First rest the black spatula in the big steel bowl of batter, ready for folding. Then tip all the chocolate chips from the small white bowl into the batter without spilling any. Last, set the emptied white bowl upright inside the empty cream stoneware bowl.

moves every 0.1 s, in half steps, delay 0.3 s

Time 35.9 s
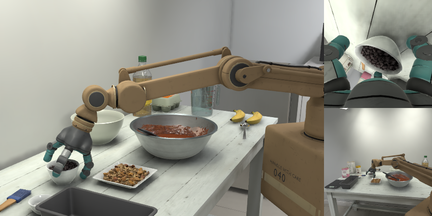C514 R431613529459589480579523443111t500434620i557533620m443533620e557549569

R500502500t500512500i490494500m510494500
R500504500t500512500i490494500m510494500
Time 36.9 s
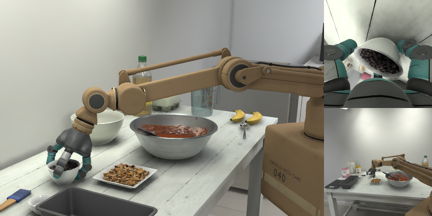C514 R431614529459589480579523443083t500447619i542524619m453527619e557550569

R500500500
R500498500
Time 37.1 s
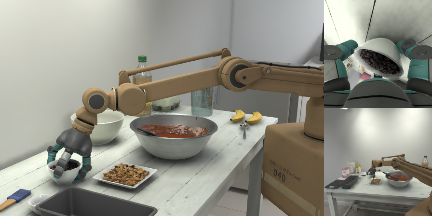C514 R431614529459589480579523443081t500449619i542524619m454527619e557550569

R500488500
R501478502
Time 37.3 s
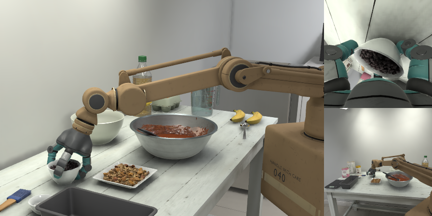C514 R431614529459589480579523443081t500449619i542524619m454527619e557550569

R501472502
R501476502
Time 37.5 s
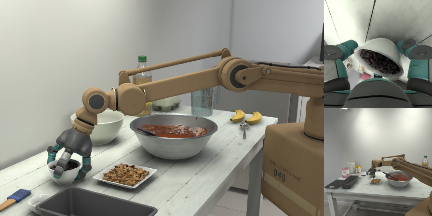C514 R431614529459589480579523443081t500449619i542524619m454527619e557550569

R500484500
hold
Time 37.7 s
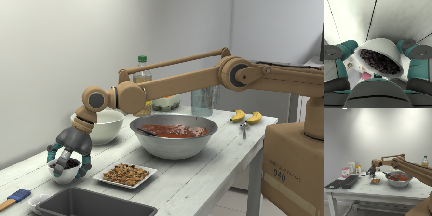C514 R431613529459589480579523443081t500449619i542524619m454527619e557549569

hold
hold
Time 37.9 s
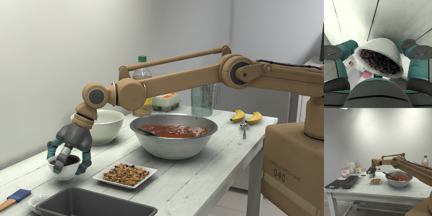C514 R431610529459589480579523443081t500449619i542524619m454527619e557547569

R503480501500506500500
R506460501500512500500
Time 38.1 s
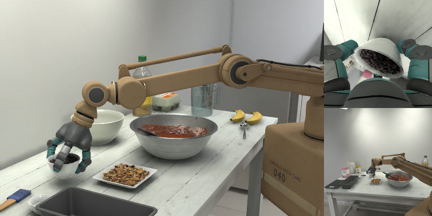C514 R431609529459589480579523443081t500449619i542524619m454527619e557547569

R509444503500522500500
R512438507500530500500
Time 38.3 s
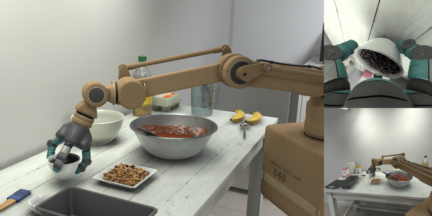C514 R431610529459589480579523443081t500449619i542524619m454527619e557547569

R513434505500536500500
R513430505500538500500
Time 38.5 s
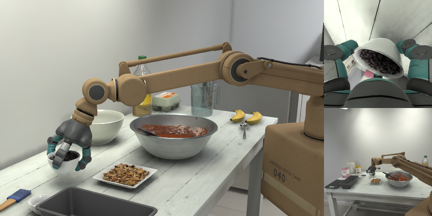C514 R431606529459589481576523439081t500449619i542524619m454527619e558544568

R513430505500540500500
R513430505500540500500
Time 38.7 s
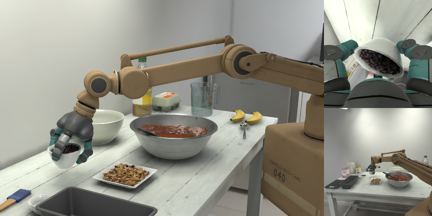C514 R432600530457589486570523432081t500449619i542524619m454527619e560538568

R513432505500538500500
R516434506500538500500
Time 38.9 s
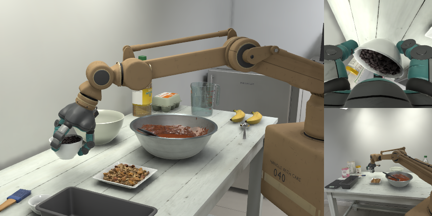C514 R434593530455589491560522423081t500449619i542524619m454527619e562533567

R521440510500538500500
R526448514501538502500
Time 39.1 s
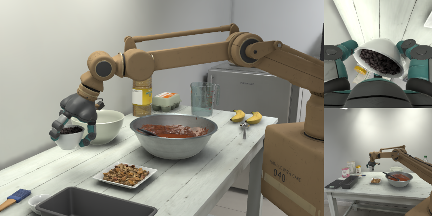C514 R435586531455589498548522415081t500449619i542524619m454527619e563530566

R534458518500538500500
R540468519500538500500i486493496m518491496
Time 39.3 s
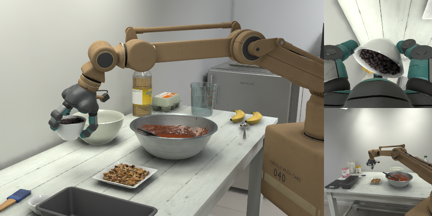C514 R436580532455589504536522410081t500449619i542524619m454527619e564528565

R547476523502538499500i486493496m518491497
R552484527502540499500i486493496m518492497
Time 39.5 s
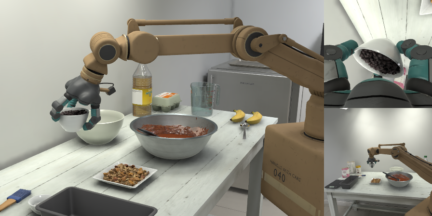C514 R439574533456589510523522405081t500449619i542524619m454527619e566525564

R557492531500540500500i486493496m518492497
R560496532500538500500i485493496m518492496
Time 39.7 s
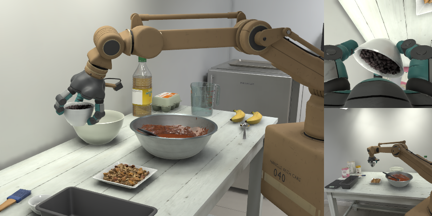C514 R443571535457589516510522403081t500449619i542524619m454527619e568520564

R563496532502538499500i485493496m518492496
R563496532501538497500i485493496m518492496
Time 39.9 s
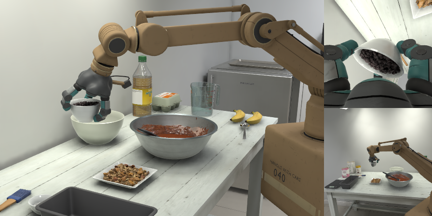C514 R448569538460589522497523403081t500449619i542524619m454527619e571514565

R561498533501538497500i485493496m518492496
R561498533499538498500i485493496m518492497
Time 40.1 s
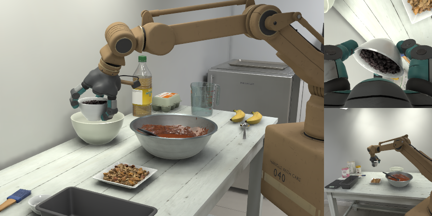C514 R454569541463589527483522404081t500449619i542524619m454527619e575509566

R562498531500540500500i485493496m518492497
R562498531502540499500i485493496m518492497
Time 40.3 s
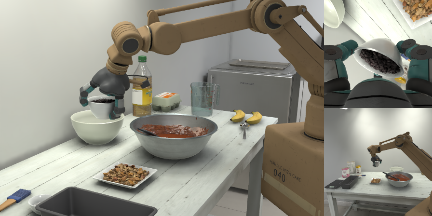C514 R460569544467589532470522407081t500449619i542524619m454527619e578504566

R562498531501538497500i485493496m518492496
R561498533501538497500i485493496m518492496
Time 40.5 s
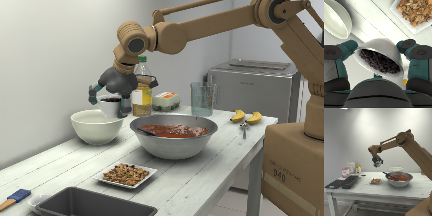C514 R467569548472589536458522412081t500449619i542524619m454527619e581501568

R561496533499538498500i485493496m518492496
R561498533499538498500i485493496m518492497
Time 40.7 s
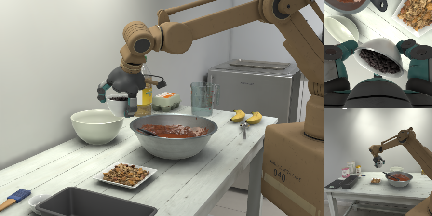C514 R473569551477589540446522419081t500449619i542524619m454527619e584498569

R563504532496538498500i485493496m518492497
R564510534493538497500i485493496m518492497
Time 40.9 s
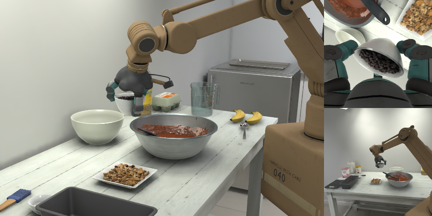C514 R479569554483589542435522427081t500449619i542524619m454527619e586495570

R567518534487536499500i485493496m518492496
R568528536481534501500i485493496m518492496
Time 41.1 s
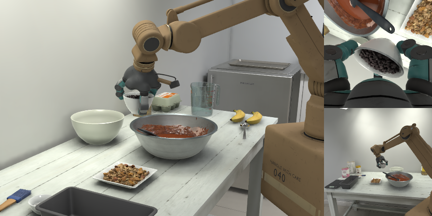C514 R485569558489589544426522436081t500449619i542524619m454527619e589492571

R565538535476530500500i485493496m518492496
R561544533471526500500i485493496m518492497
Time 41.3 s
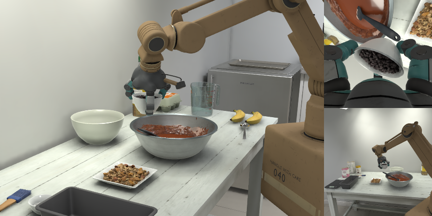C514 R492570561495590543418521446081t500449619i542524619m454527619e592490573

R556548529470522501500i485493496m518493497
R551544526472520502500i485493496m518493497
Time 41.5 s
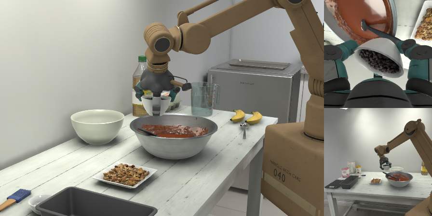C514 R499572564499592538412517456081t500449619i542524619m454527619e595487576

R540534519477514501500i485493496m518493496
R525522512484510501500i485493496m518493496
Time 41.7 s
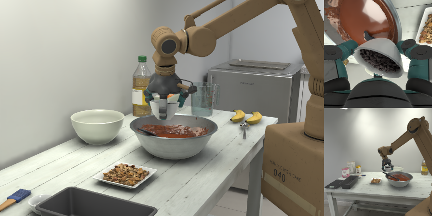C514 R505577568502596529408513463081t500449619i542524619m454527619e599484579

R513510505i485493496m518493497
Ri485494496m518493497
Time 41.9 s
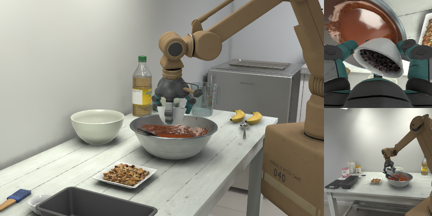C514 R511582570503598519405509468081t500449619i542524619m454527619e601482582

Ri485494496m518493497
Ri485494496m518493497
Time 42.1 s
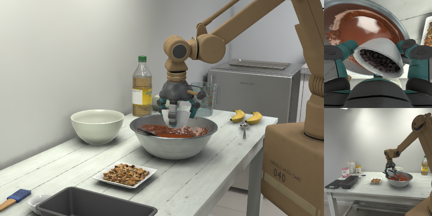C514 R513585572502599513404506472081t500449619i542524619m454527619e603481584

Ri485494496m518493496
Ri485494496m518493496
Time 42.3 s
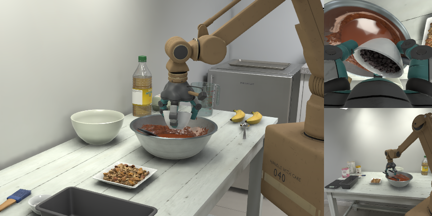C514 R514585572503599512404506472081t500449619i542524619m454527619e603481584

R501498502497500499500i485494496m518493496
R501500502489500502500i485494496m518493497
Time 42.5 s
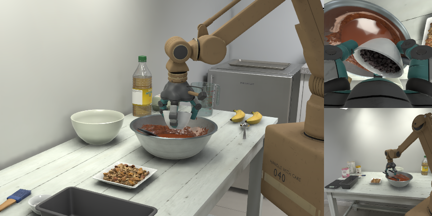C514 R514585572503599512404506472081t500449619i542524619m454527619e603481584

R502502503482500505500i485494496m518493497
R502504503473500506500i485494496m518493497
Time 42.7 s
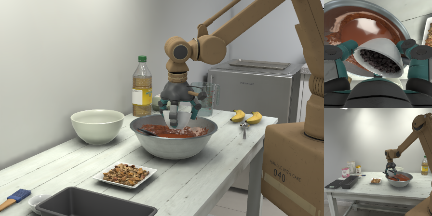C514 R514585572503599512404506472081t500449619i542524619m454527619e603481584

R503504505467500508500i485494496m518493496
R503504505462500509500i485494496m518493496
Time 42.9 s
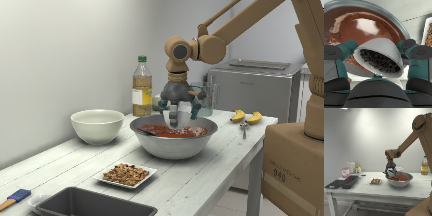C514 R514586572502600509404505472081t500449619i542524619m454527619e603481585

R504504507461500510500t500511499i485494496m519493496
R503506508461500510500i485494496m518493497
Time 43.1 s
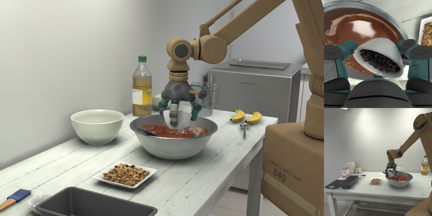C514 R514586572500600501404500472081t500449619i542524619m454527619e604480586

R501504509462500509500i485494496m518493497
R501500509465500509500i485494496m518493496
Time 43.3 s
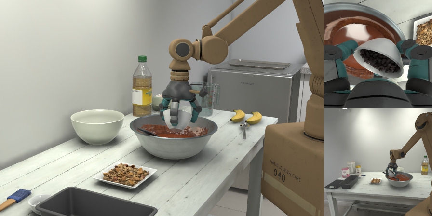C514 R514587573497599488404494472081t500449619i542524619m454527619e605479589

R501496509468500507500i485494496m519493496
R504492509471500507500i485494496m519494496
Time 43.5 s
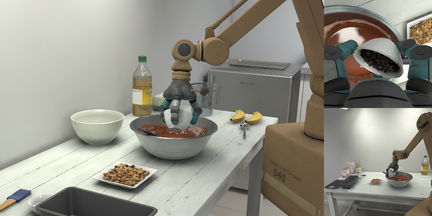C514 R515588573494596474404487474081t500449619i542524619m454527619e606479591

R504490509471500507500t500516497i483490495m520488495
R504490509471500507500
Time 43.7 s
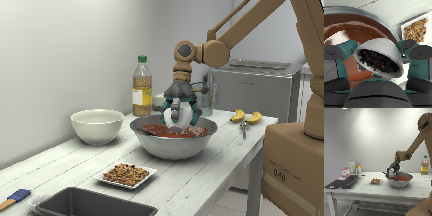C514 R515588574491592463405481476081t500449619i542524619m454527619e605479593

R501490509471500507500
R501492509473500506500
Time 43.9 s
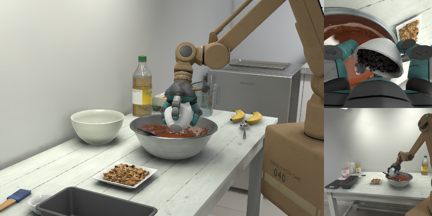C514 R515587575489588453405476478081t500449619i542524619m454527619e605480595

R502492511473498506500
R503492512472498505500
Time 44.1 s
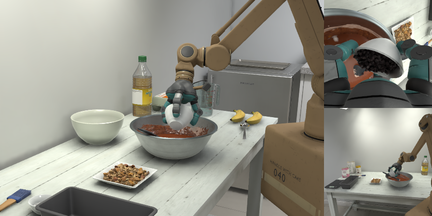C514 R515586576486582445406471481080t500449619i542524619m454527619e604480597

R503492512470500506500
R505492511471500507500
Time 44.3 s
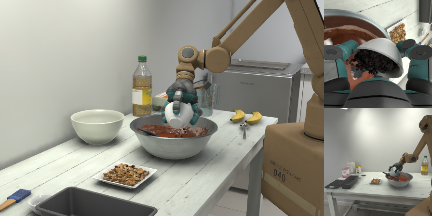C514 R515586576484576437407467484080t500449619i541524619m454527619e603481599

R502494511471500507500
R502494511473500506500
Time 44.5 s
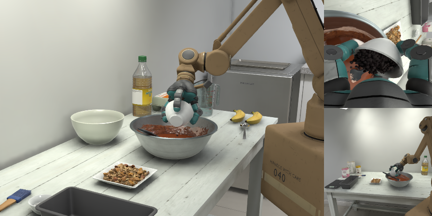C514 R515585578483569430408464487080t500449619i541524619m454527619e601482601

R503496512473500506500
R503496512471500507500
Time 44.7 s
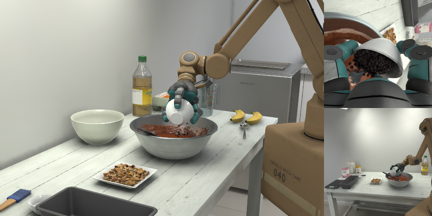C514 R516584579481561423409460491080t500449619i541524619m454527619e599483603

R503496512470500506500
R502496513472500505500
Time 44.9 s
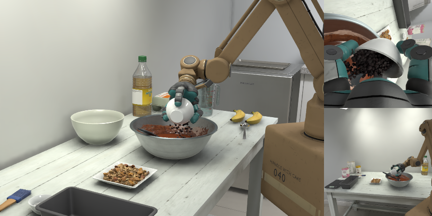C514 R516584580480553417410457495080t500449619i541524619m454527619e596485606

R503496512473498506500
R503498512471500507500
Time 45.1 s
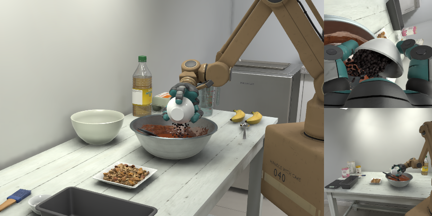C514 R516583581478544413411455499080t500449619i541524619m454527619e593488608

R503496512471500507500
R503488512471500507500
